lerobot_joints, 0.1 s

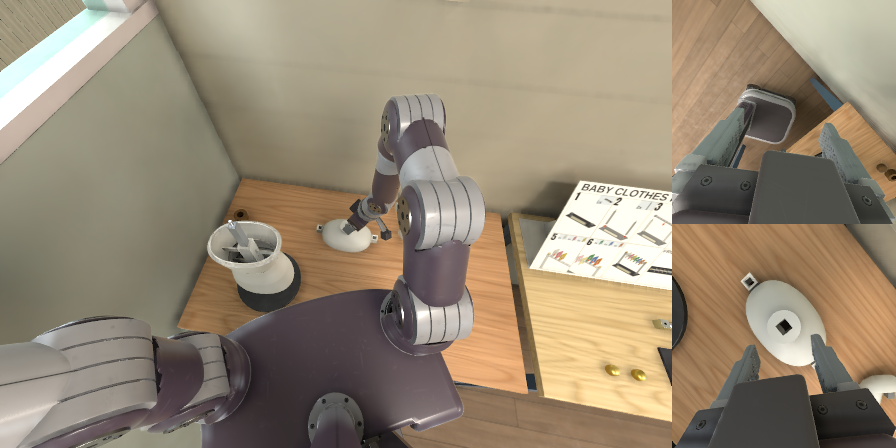R joints 9 38 36 104 -49 -18 7, 422 -195 129, 28 19 -94, 55 -84 -1, 64. L joints 98 2 22 130 -1 23 1, 22 446 309, -1 4 -100, 99 14 -1, 94. Torso joints 749. Base. Camera 5 -17 908, 48 -13 -87, -27 -96 0
{"right_j1.pos": 9.4, "right_j2.pos": 37.8, "right_j3.pos": 36.0, "right_j4.pos": 104.1, "right_j5.pos": -48.6, "right_j6.pos": -18.2, "right_j7.pos": 6.5, "right_grip.pos": 69, "left_j1.pos": 98.2, "left_j2.pos": 2.2, "left_j3.pos": 22.0, "left_j4.pos": 130.1, "left_j5.pos": -0.8, "left_j6.pos": 23.5, "left_j7.pos": 0.7, "left_grip.pos": 100, "t1.pos": 749.3, "forward.pos": 0.0, "left.pos": 0.0, "turn_left.pos": 0.0}

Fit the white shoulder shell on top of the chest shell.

{"right_j1.pos": 9.0, "right_j2.pos": 38.2, "right_j3.pos": 36.4, "right_j4.pos": 103.2, "right_j5.pos": -47.8, "right_j6.pos": -18.2, "right_j7.pos": 6.1, "right_grip.pos": 69, "left_j1.pos": 98.2, "left_j2.pos": 2.2, "left_j3.pos": 22.0, "left_j4.pos": 130.1, "left_j5.pos": -0.8, "left_j6.pos": 23.5, "left_j7.pos": 0.7, "left_grip.pos": 100, "t1.pos": 749.2, "forward.pos": -0.1, "left.pos": 0.3, "turn_left.pos": 0.0}
